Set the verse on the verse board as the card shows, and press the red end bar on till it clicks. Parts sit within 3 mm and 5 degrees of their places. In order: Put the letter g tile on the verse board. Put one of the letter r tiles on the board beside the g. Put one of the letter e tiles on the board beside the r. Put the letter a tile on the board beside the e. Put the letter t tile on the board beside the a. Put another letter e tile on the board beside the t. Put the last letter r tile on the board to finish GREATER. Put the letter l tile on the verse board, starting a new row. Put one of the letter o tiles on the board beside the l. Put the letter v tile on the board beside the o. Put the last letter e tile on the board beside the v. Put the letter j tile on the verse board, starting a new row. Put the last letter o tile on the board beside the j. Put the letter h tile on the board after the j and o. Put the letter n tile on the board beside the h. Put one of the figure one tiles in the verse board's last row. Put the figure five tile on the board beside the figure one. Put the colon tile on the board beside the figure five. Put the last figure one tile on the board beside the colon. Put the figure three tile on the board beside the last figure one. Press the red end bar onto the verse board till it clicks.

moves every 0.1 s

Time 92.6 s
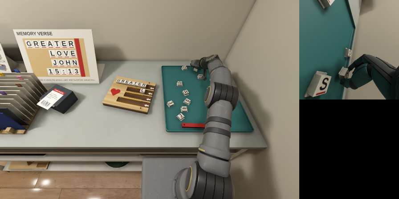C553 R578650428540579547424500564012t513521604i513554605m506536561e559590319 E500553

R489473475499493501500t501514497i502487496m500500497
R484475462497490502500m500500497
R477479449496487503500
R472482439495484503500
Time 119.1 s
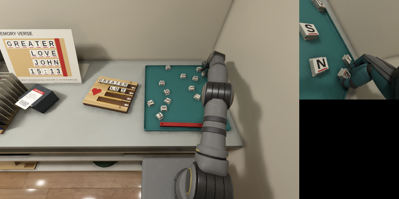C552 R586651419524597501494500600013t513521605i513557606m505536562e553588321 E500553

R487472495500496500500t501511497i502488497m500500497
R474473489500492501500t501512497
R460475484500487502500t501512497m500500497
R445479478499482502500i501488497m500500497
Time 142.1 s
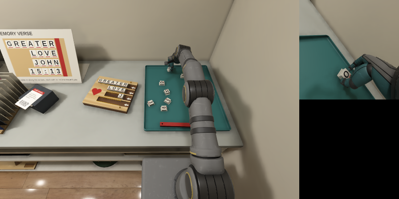C552 R531648425500600500482500598012t513522604i513555605m506536560e537586322 E500553

R488481471502522502500m500500497
R487485471500526502500t501513497
R488487477499525502500m500500497
R492488485498520502500
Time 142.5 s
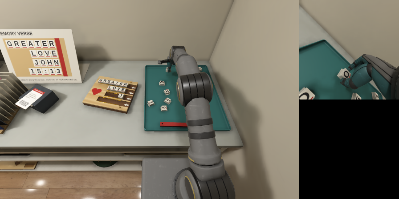C552 R527642417498600502504498600011t513522604i513555605m506536557e528573314 E500553

R495490492498514501500
Rm500500498
R499496498
hold
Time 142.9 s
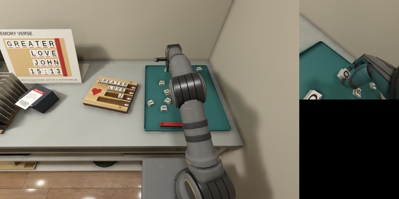C552 R525639415497600501519500598011t513522604i513555605m506537555e524572312 E500553

Rm500501499
hold
hold
B500504500
B500516500
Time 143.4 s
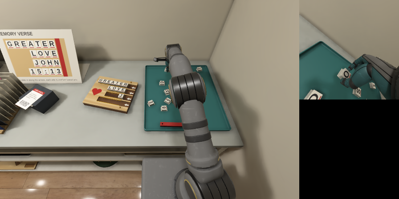C552 R525639414497600501520500598012t513522604i513555605m506537553e523572312 E500553

B500532500
B500546501
B500554501
B500554501
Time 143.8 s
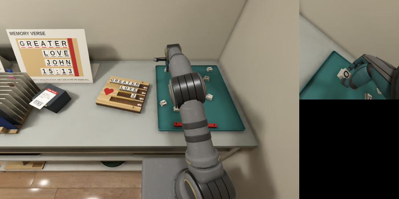C553 R521640412497600501521500598012t513522604i513555605m506537553e521572310 E500553

B500548500
B500536500
B500520500
hold
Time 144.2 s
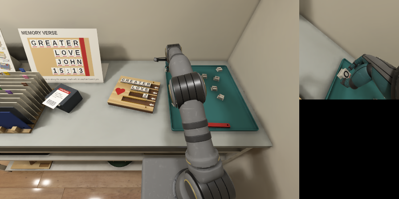C552 R527638418498600501520500598012t513522604i513555605m506537553e526570315 E500553

hold
hold
hold
hold
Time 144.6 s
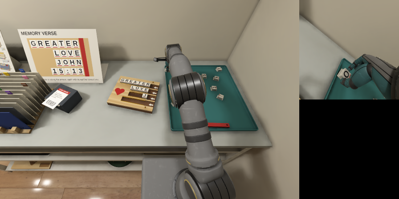C552 R527640414497600501519500598012t513522604i513555605m506537553e526573311 E500553

hold
R499498496500504500500
R496497490500509501500
R490497480500519501500
R486498471501528502500
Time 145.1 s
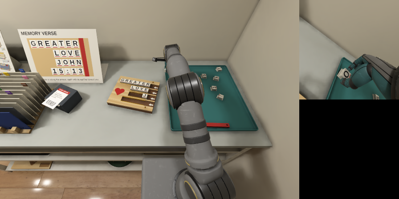C552 R526639411497600501527500596012t513522604i513555605m506537553e523571309 E500553

R480499461501538503500
R477499454503546503500
R475498449503551502500
R474498447504553502500
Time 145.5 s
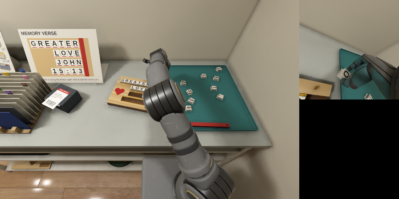C552 R519640398494600504565501576012t513522604i513555605m506537553e508570299 E500553

R474497446504553501500
R473498446504553501500
R474499447504552500500
R474500450503550500500
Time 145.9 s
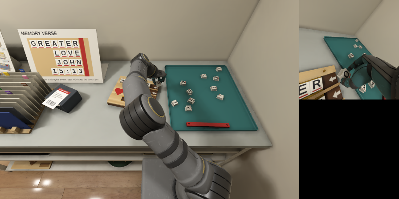C552 R511639382496599512596500529012t513522604i513555605m506537553e496574290 E500553

R478502456503543499500
R482505464502535499500
R489509474501524499500
R495511483500515499500
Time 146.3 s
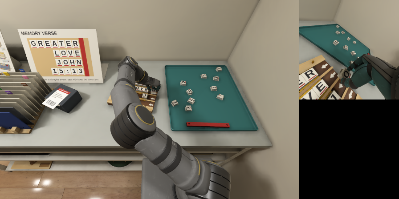C552 R505640370503599516599499487012t513522604i513555605m506537553e491578288 E500553

R500510490499508500500
R502507495
hold
hold
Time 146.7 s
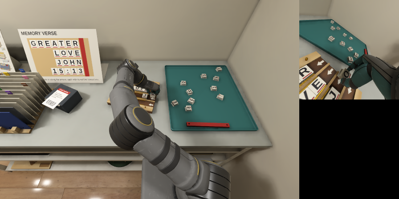C552 R505643367504599515598499481012t513522604i513555605m506537553e491579288 E500553

hold
hold
R501507500t502513497
R501513500
R501516499
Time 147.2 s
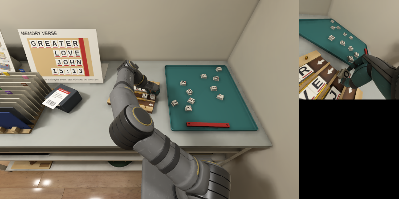C552 R505645367504599515598499481012t513522604i513555605m506537553e490580288 E500553

R501513498
R501508497
R500505496
R501503498495501502500
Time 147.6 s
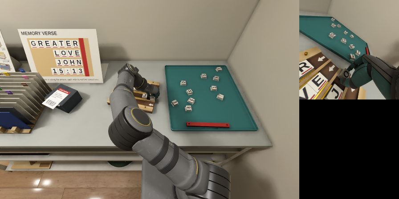C552 R505648366504599515598499481012t513522605i513555605m506537553e490581288 E500553

R501503501490501503500
R501504504487501504500
R498504505488500503500
R494503505492500502500
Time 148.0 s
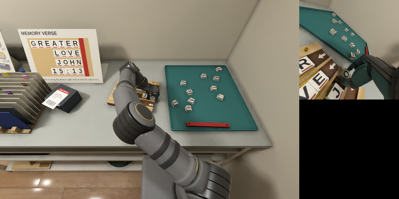C552 R505650366501600504598500480012t513522605i513555605m506537553e492582293 E500553

R489501505
R486501505
R483501505
R482500505
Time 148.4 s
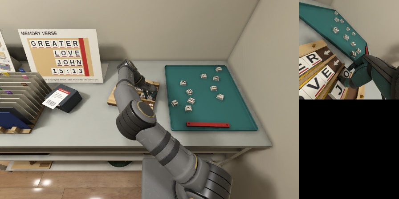C552 R501650368501600500598499480012t513522604i513555605m506537553e492585296 E500553

R482500505
R485500504
R488501503
R493501502
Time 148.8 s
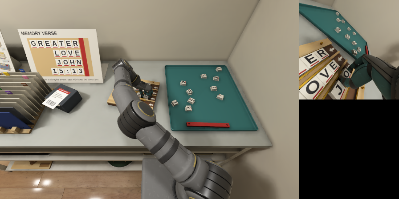C552 R495650369501600500598499480012t513522604i513555605m506537553e492588298 E500553

hold
hold
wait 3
Rt501507499i501494499
R501500501t500499500i500499500
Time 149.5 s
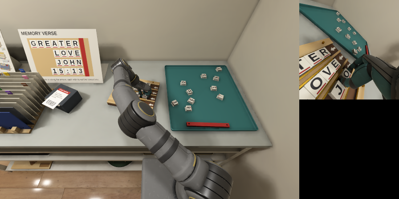C552 R494650369500600500598500480012t513522605i513556605m506537553e492589299 E500553

Ri500501500
R501498500t500498500i500501500
R501492500t500498500i500502500
R502484500t500497500i500502500
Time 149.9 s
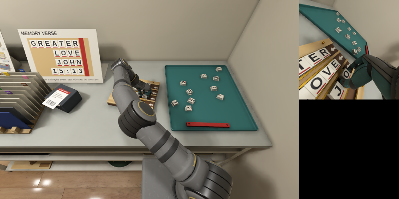C552 R494649369500600500598500480015t513520605i513558606m506537553e492589299 E500553

R507477501500498500500t500492500i500508500m500499503
R514474502500497500500t500488500i500513500m500500505
R527476504500493500500
R540481506500490500500m499500505e504478489
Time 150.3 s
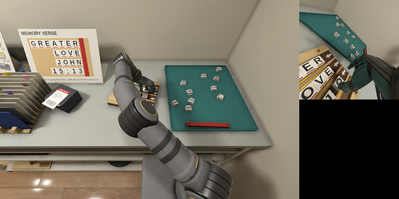C552 R499641370500600500599500484032t513509605i513570606m506537558e494584297 E500553

R554488509500486500500m499500504e506476488
R564494510500484500500m500499504e509476490
R570497511500483500500e513476493
R573499511500482500500
